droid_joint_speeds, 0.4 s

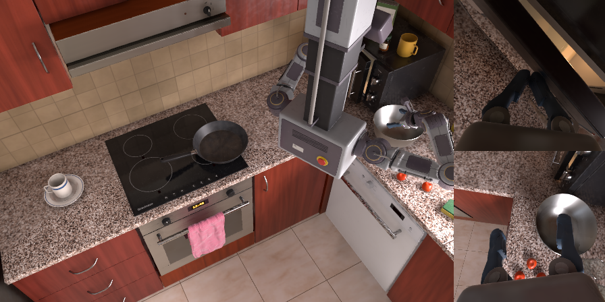R joints 145 89 60 137 54 -27 68, 315 -195 253, 32 69 -65, 94 -14 31, 72. L joints 113 13 66 53 61 0 139, 621 175 234, 63 7 -77, 11 -99 0, 0. Torso joints 592. Base. Camera -1030 -449 1536, 47 44 -77, 63 -78 -6

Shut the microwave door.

[0.00, -0.01, 0.00, -0.02, 0.00, 0.00, -0.01, 0.00, -0.14, -0.41, -0.19, -0.77, -0.10, -0.34, -0.22, 1.00, 0.000, 0.000, 0.000, 0.000]
